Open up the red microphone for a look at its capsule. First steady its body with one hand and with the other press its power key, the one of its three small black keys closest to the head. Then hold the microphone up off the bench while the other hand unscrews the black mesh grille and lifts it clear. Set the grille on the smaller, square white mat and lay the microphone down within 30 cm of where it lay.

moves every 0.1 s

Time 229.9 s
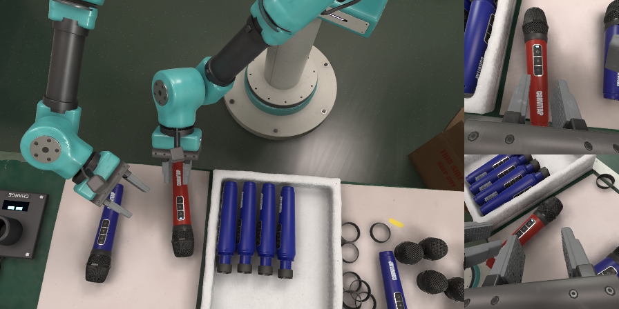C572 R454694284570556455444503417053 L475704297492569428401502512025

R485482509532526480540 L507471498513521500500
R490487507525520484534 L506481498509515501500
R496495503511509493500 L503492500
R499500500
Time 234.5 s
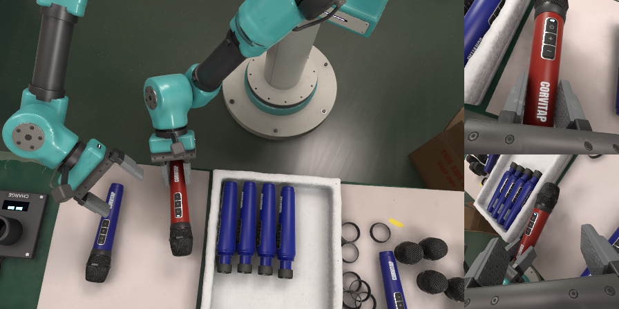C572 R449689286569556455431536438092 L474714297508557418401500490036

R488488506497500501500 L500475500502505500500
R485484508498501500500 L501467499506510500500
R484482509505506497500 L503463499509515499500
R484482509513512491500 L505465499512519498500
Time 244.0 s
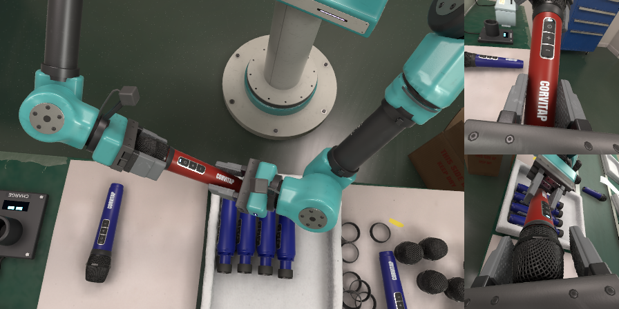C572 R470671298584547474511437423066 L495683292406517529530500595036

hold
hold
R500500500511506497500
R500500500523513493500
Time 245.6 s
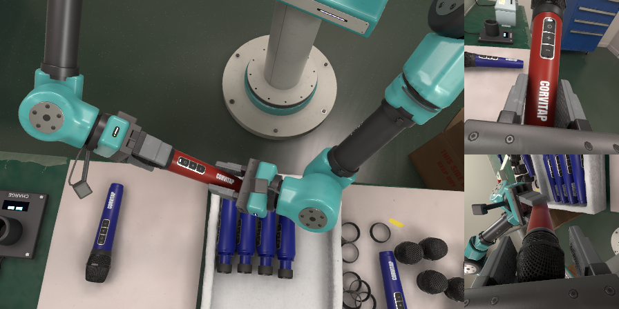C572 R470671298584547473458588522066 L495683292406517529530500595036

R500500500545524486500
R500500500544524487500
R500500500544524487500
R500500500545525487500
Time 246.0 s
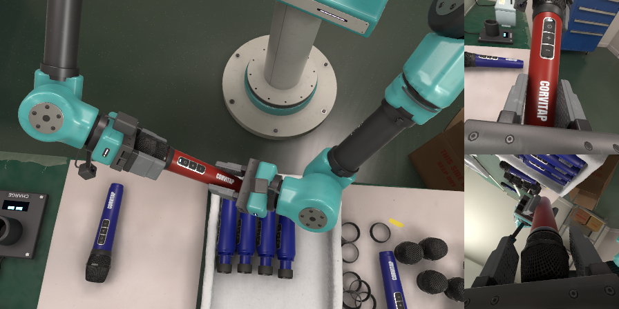C572 R470671298584547473495556582066 L495683292406517529530500595036

R500500500544524487500
R500500500543524487500
R500500500543524487500
R500500500544524487500
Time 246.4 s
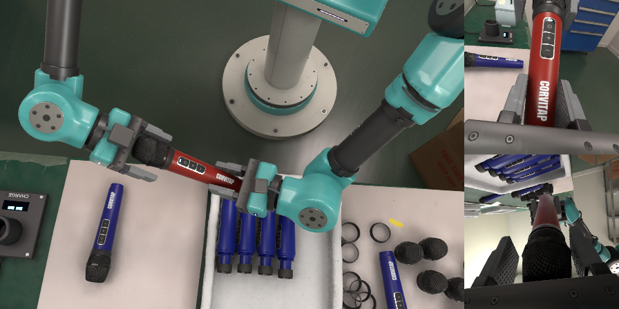C572 R470671298584547473535492593066 L495683292406517529530500595036

R500500500545524487500
R500500500544524487500
R500500500544524487500
R500500500542523487500
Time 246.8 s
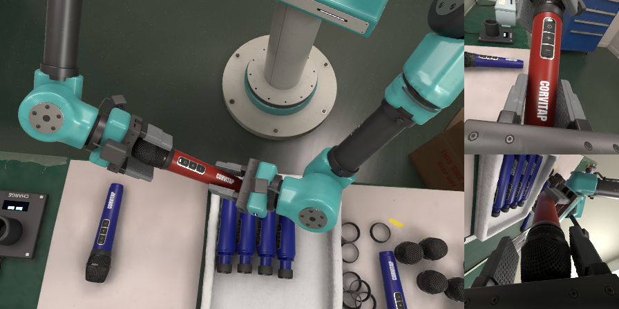C572 R470671298584547474554432549066 L495683292406517529530500595036

R500500500535520489500
R500500500524514493500
R500500500514507496500
hold
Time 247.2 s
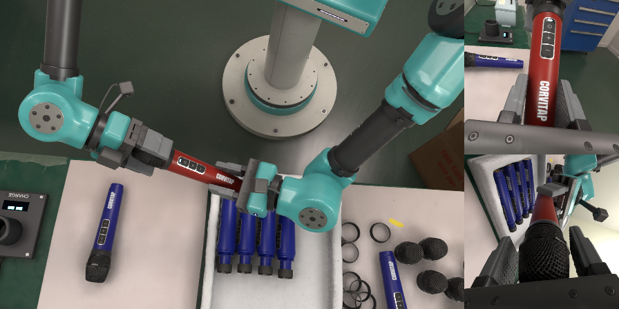C572 R470671298584547474552416516066 L495683292406517529530500595036

hold
R500500500499500500479
hold
hold
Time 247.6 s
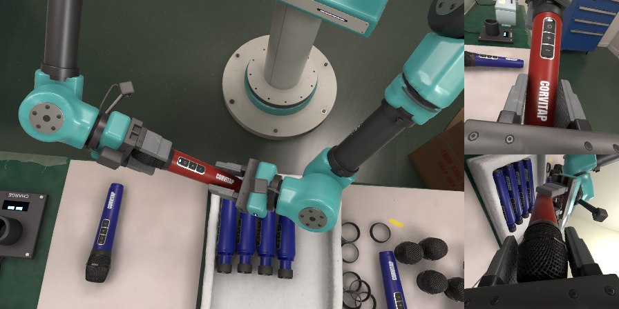C572 R470671298584547473552416516052 L495684292406518529529499596036

hold
L500498500500500502500
hold
R500501500499500501492
R500501500491495503500
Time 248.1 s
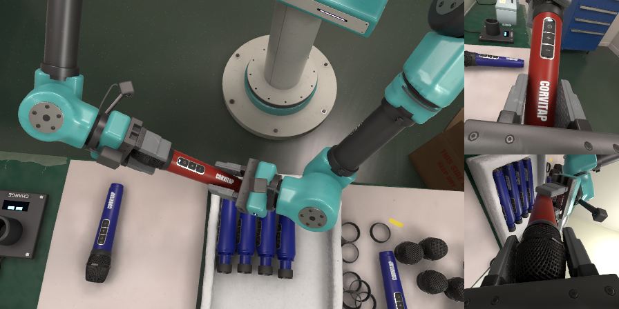C572 R470671298584547473552417519051 L495683292406518529529500596036

R500501500480489506500
R500501500469483510500
R500501500460478513500
R499502500456476514500
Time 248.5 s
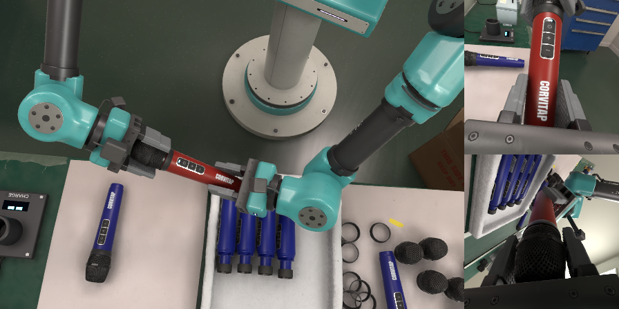C572 R470671298585546474550448569051 L495684292406518528529500596036

R499502500455476515500
R499502500456477515500
R499501499455477515500
R499501499454476514500
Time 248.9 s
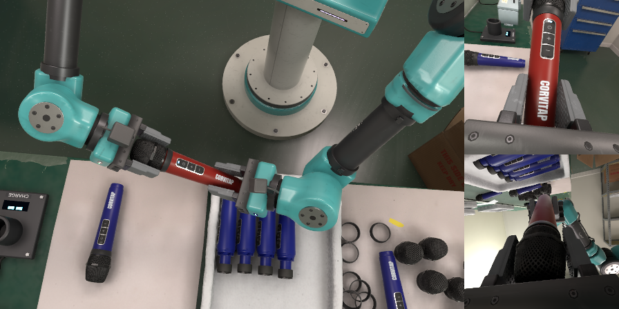C572 R470671298584547474522514596051 L495683292406518527528499596036

R499501499454476514500 L501499502
R499501499456476514500
R499501500455475514500
R499501500455474514500
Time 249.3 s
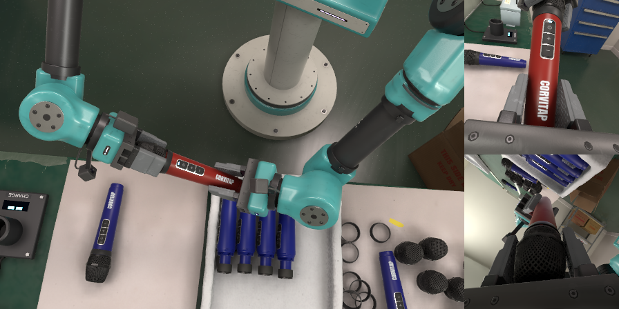C572 R470671298584546472483572567051 L495683292405517526526498597036

R499501500457475515500
R499501500464480513500
R499501500475485510500
R499501500487491506504
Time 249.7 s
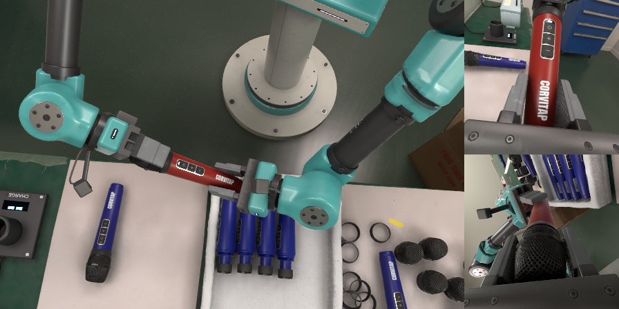C572 R470671298585545473459589520051 L495683292405516526526499597036

hold
hold
R499500499500500502500
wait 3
R500500500500500500500
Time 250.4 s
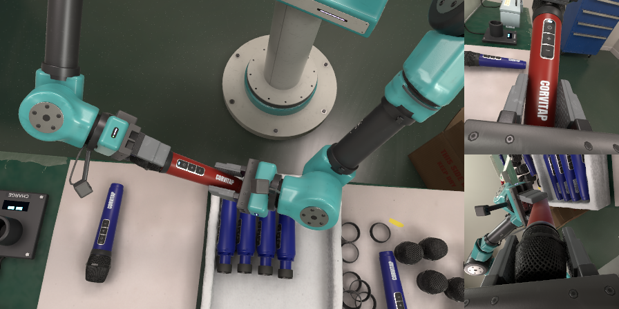C572 R470671299585546473458589518051 L495683292405516526526499597036

hold
hold
hold
R500500499500500501515
hold
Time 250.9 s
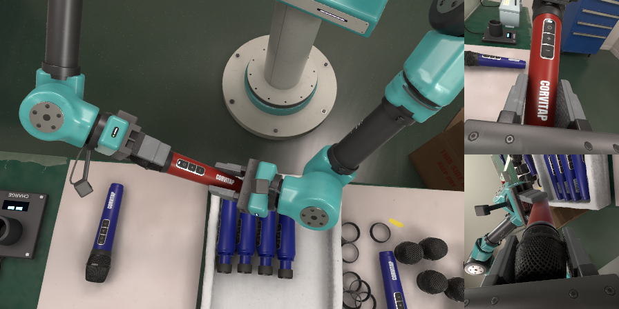C572 R471671299585545473458589518053 L495683292405517527527499596036

hold
hold
hold
R499500498497507502500
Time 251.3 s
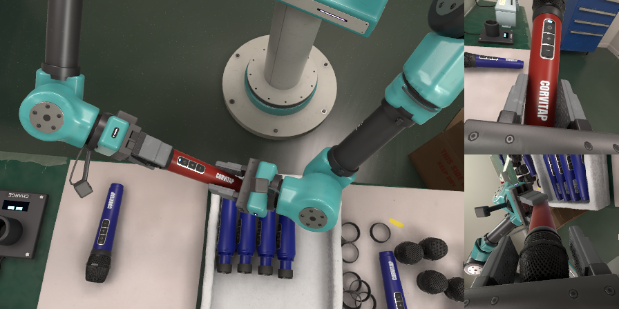C572 R471671298585546473458589518066 L495683292406517529529500596036

R498500495492516504500
R497499495489521505500
R497500496489523505500
R497500497490521505500
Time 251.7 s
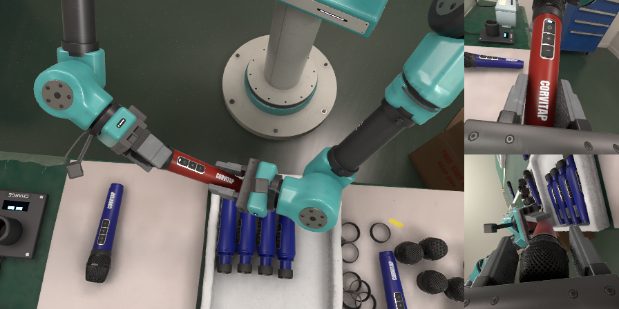C572 R469671296570545444457589517066 L495683292406517529529500596036

R497500497491519504500
R497500498492518504500
R498499498492517504500
R498500498493516503500
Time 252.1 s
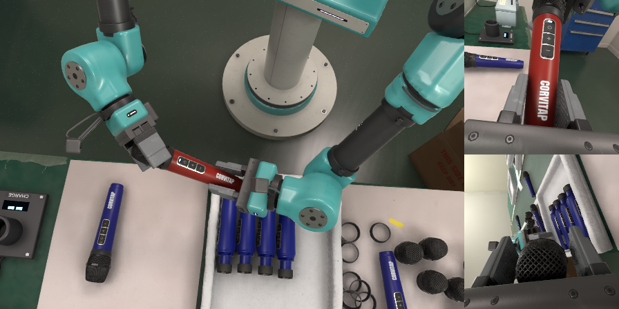C572 R468670295549539422457588517066 L495683292406517529529500596036

R498500498493515503500
R498500499494514503500
R499499499495511503479
R499499499497506502500
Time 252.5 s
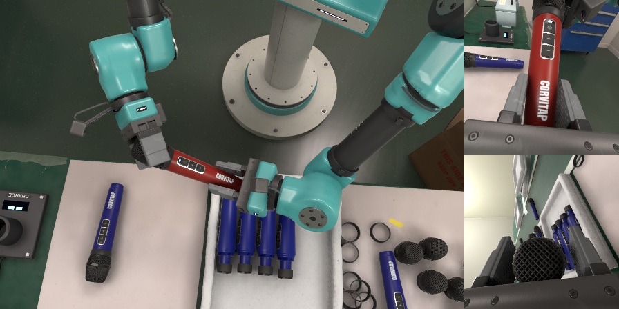C572 R467670295531533411456588518063 L495683292406517529529500596036

hold
hold
hold
hold
R500500500499500500493
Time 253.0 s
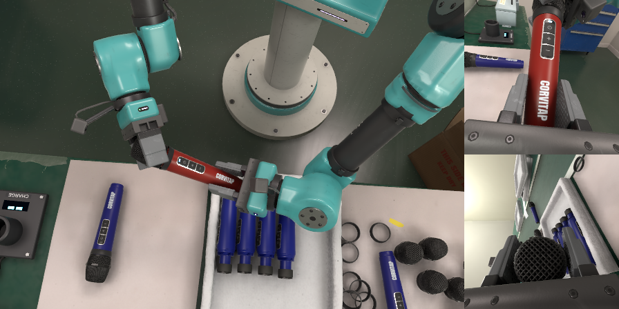C572 R467670295530532410456588517051 L495683292406517529529500596036

R500499500495497501504
R501498499489494503500
R501498499484491505500
R502497500480489506500
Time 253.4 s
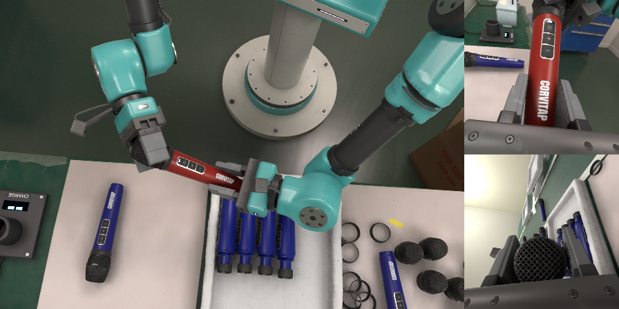C572 R467669294538518409451587497051 L495683292406517528529500596036

R501497501479488507500
R502497501478488508500
R501497501479489507500
R501497501479489507500
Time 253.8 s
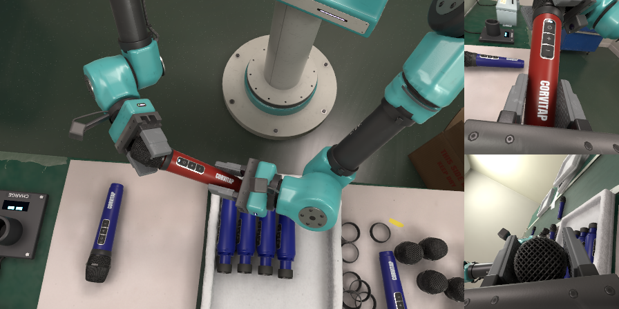C572 R468668295553494415447576462051 L495683292406518528529500596036

R501497501478488508500
R501498502478488508500
R501498502479489507500
R501498502478489507500
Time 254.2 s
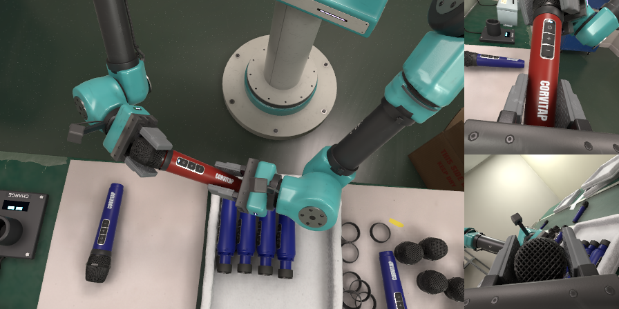C572 R469667296568475431450553431051 L495683292406518528528500596036

R500499502478489507500
R500499503479489507500
R500499503479489507500
R499499503480490506500
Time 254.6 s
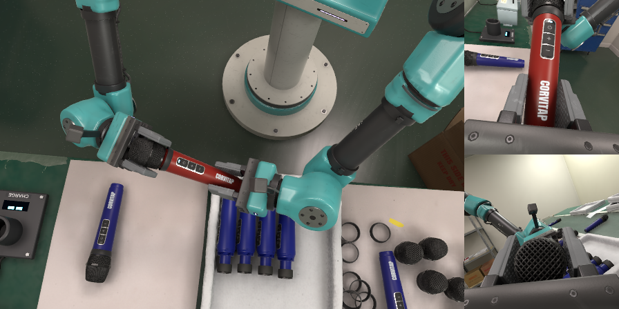C572 R470666297582465454459522411051 L495683292406518528528499596036

R498499503486492504500
R497498502492495502500
R498499501496498501500
hold
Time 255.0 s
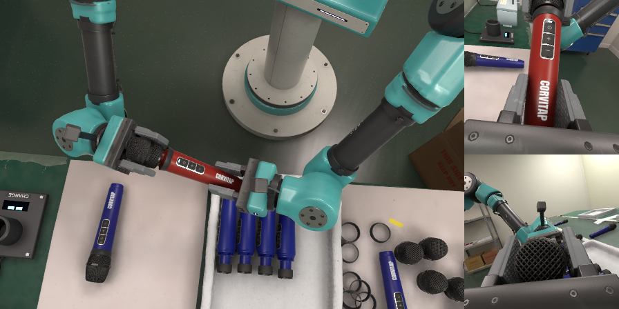C572 R469666298585463463465511407051 L495683292406517528529499596036

hold
R496498500 L503501499
R492496501 L506503498
R489493503 L511505497
R485492504 L513506497500500499500
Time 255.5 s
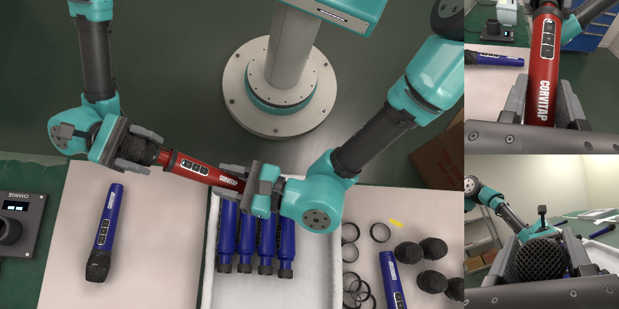C572 R466664299585463463465511407051 L498685291406517529529500596036

R480492505501503502500 L512502496503495492500
R477493505502507505500 L509498496507489484500
R482498504505509508500 L506496498508487481500
R489504501508510510500 L503497499508486481500
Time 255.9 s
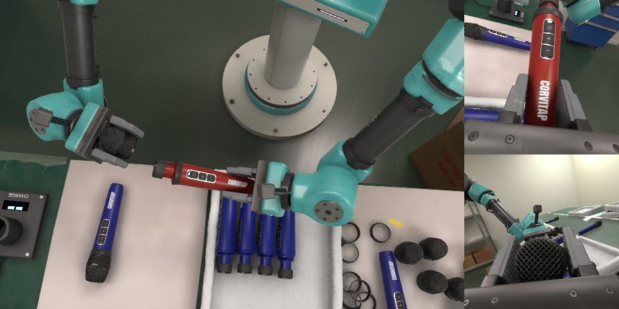C572 R457662301584470454456512411051 L502685290408534519515487598036

R494509499509510511500 L500497500507485482500
R495511499509510511500 L498497501506485482500
R496514498509509511500 L496497502506484483500
R498517498509509512500 L495498502505482484500
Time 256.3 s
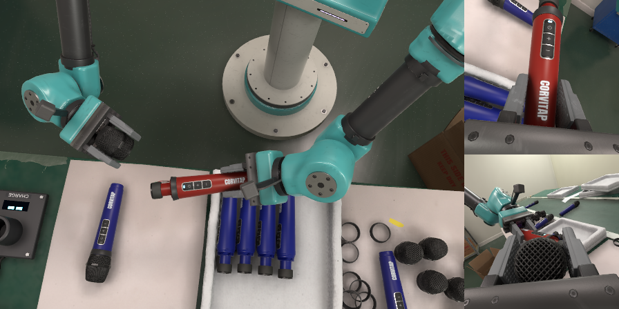C572 R455666301579491440441515421051 L501684290418558502486477596036

R500520498509508512500 L493498503504481485500
R500521497509508512500 L492498503503480487500
R501525497510507513500 L490499504502479488500
R503526497510506513500 L489501505500479489500
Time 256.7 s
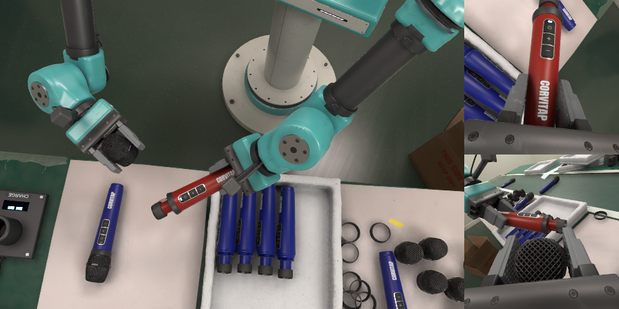C572 R455676299571514431429514430051 L498684292435574482453479585036

R504526497509506512500 L488502506499480490500
R504527496508505511500 L487502505497480492500
R503529496508505511500 L487504504495479494500
R504533496509505513500 L486506505494477495500
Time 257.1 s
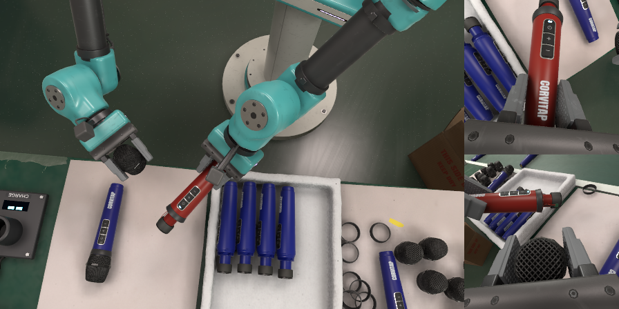C572 R457689297561535429422509438051 L493686294455580462426490566036

R504533497509504513500 L485508506493477496500
R505534496509504513500 L487511505491477498500
R503535497509504512500 L488514505489478500500
R504536497508503512500 L489516504488478501500
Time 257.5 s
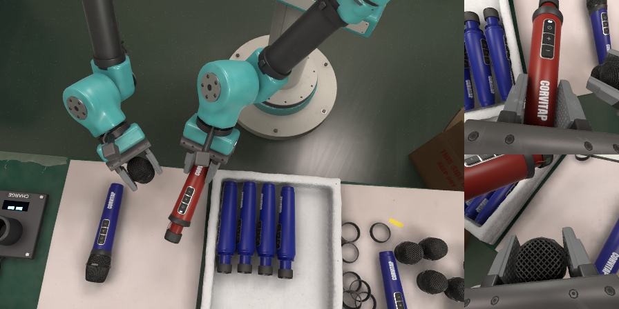C572 R458704296548555432417502444051 L487690296475575439407499537036

R503533497506502509500 L491519503488479502500
R504531496505501505500 L493522503487480503500
R502525497503501501500 L495523502488484503500
R502520498502501500500 L496523501490488502500
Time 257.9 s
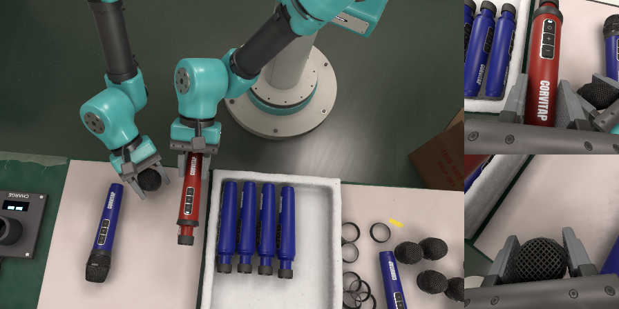C572 R460717294541564435416499446051 L484700297493562422400500509036

R501513499 L498520500494493501500
R501508499 L500515501499497500500
L500508500
R500501500 L500503500
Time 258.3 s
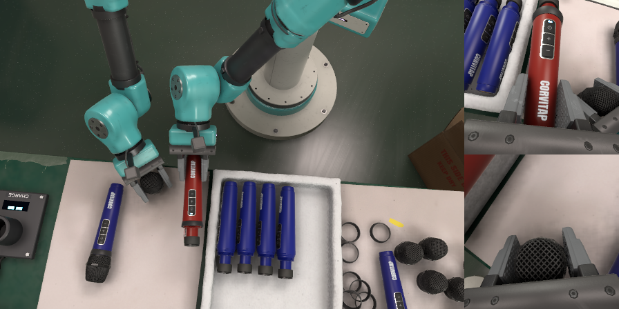C572 R460721294541564435416500446051 L483706297498558419400499502036

hold
hold
hold
R500502500 L500499500499500499500
R500504500
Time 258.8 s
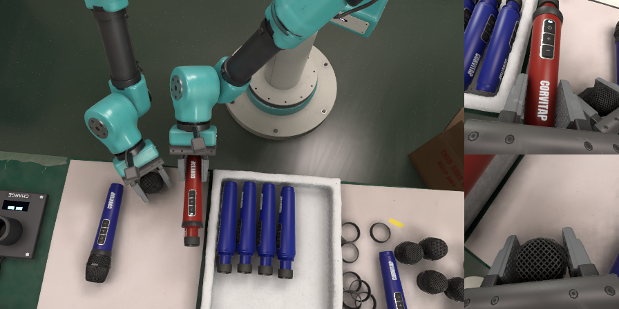C572 R460721294541564435416500446051 L483707297498558419400500502036

R500505500
R500505500
R500505500
R500505500
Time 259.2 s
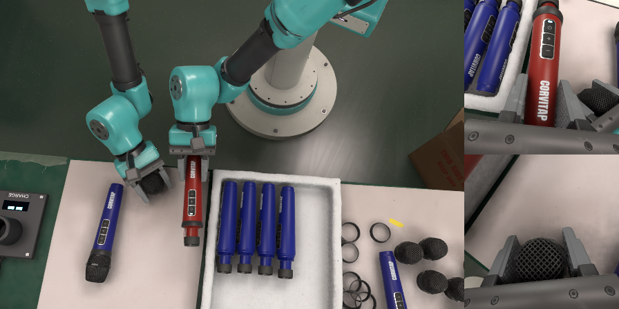C572 R460724294541564435416500446051 L483707297498558419400500502036

R500500500
hold
hold
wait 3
R500500500500500500515
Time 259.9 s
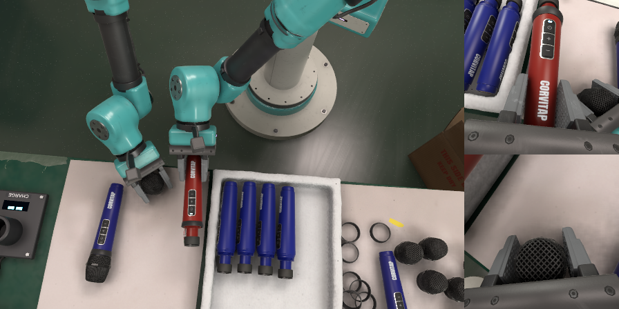C572 R460724294541564435416500446051 L483707297498558419400500502036

hold
hold
hold
hold
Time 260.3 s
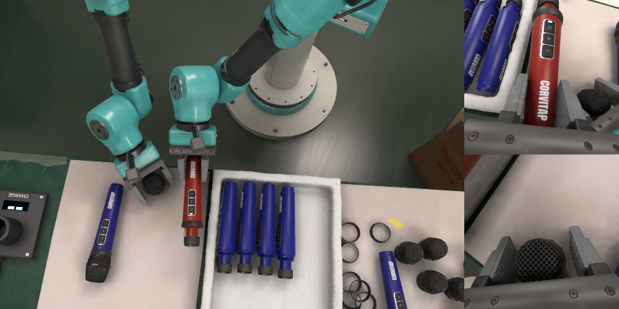C572 R460724294541564435416500446066 L483707297498558419400500502036

R499498501 L499500500
R498495503 L497502500
R495489507 L493505500
R491484510 L490508501
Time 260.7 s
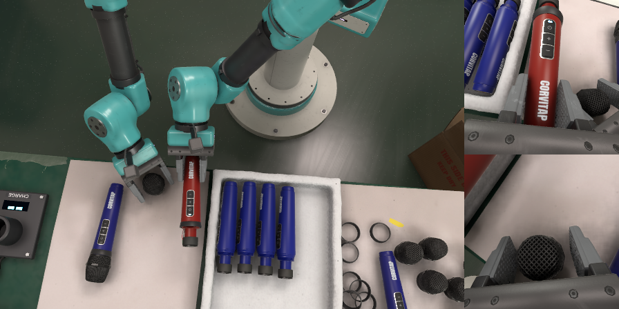C572 R459721296541564435416499446066 L482708297499558419400500502036

R487480513500501500500 L490512501
R483477514499502500500 L491516500
R481476514499503500500 L494519500
R479476514499504501500 L495519500
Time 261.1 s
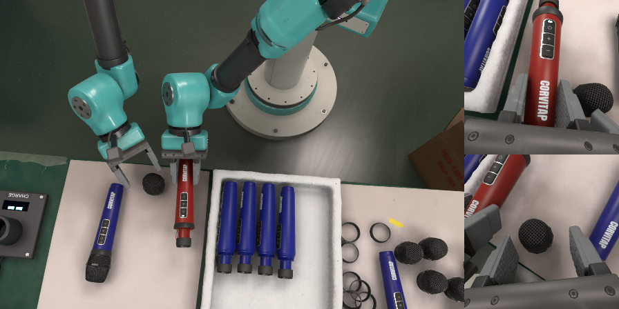C572 R452711302539564433414499449066 L478715298499558419400500502036

R479477513499504501500 L497518501
R478477512498503501500 L498516501
R479479511498503501500 L499513500
R481482510499503501500 L500509499
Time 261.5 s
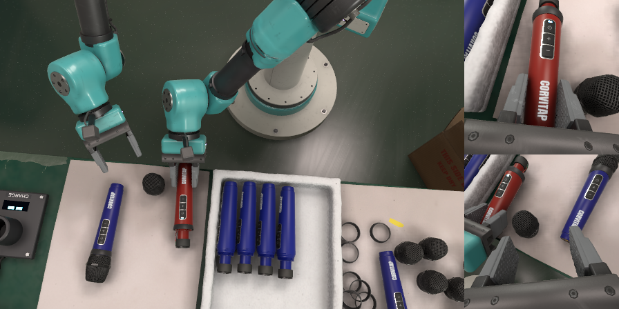C572 R442702307534563430412496453066 L477722298499558419400500502036

R486487508 L500507500
R491492504500501500500 L500505501
R495496502
hold
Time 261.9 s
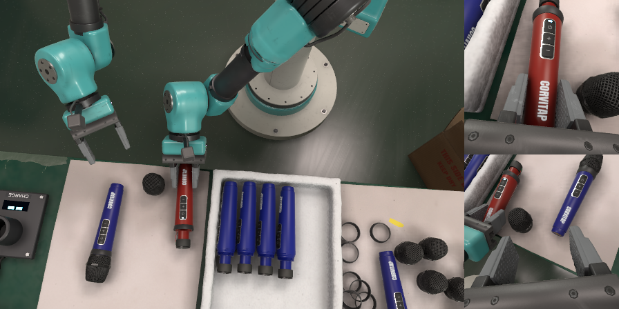C572 R438697310533563429411495455066 L477723298499556417400500502036

hold
L500500500500500500500
hold
L500499500500500500500
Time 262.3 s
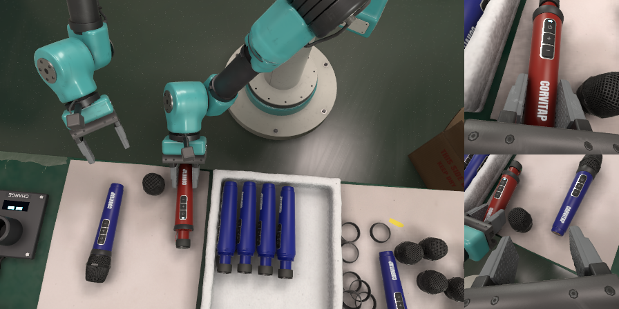C572 R438697310533563429411496455066 L477723298499556417400500502036

hold
hold
L500500500500500500521
hold
hold
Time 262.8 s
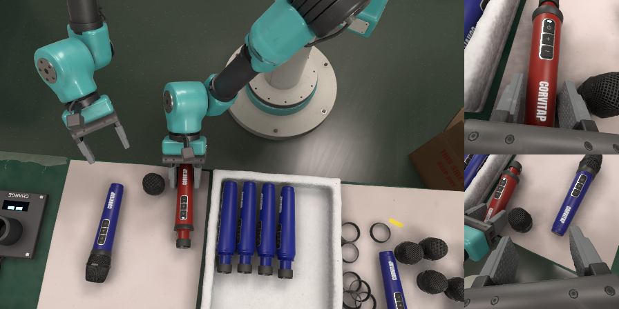C572 R438697310533563429411496455066 L477723298499556417400500502050

hold
hold
hold
R500500500499501500528 L500499500501500500500
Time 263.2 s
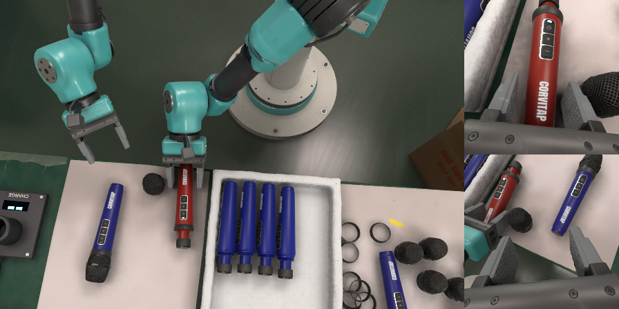C572 R438697310532562429411496455066 L477723298499556417400500502057

L500496501502500500500
R500500500500500500500 L500490504502500500500
L500482508
L500476513500502500500
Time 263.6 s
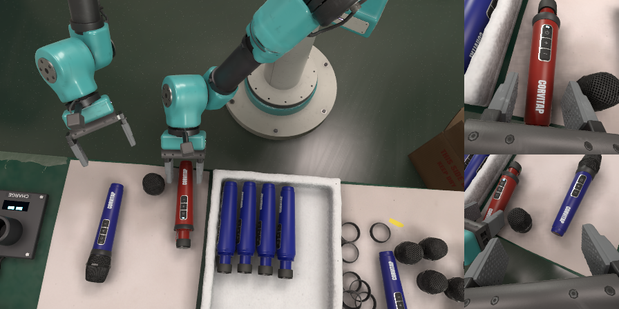C572 R438697310532562429410495456094 L477718300498558419400500502057

L500472517500504500500
L499471521499505500500
L499473522499505500500
L499476522499505500538
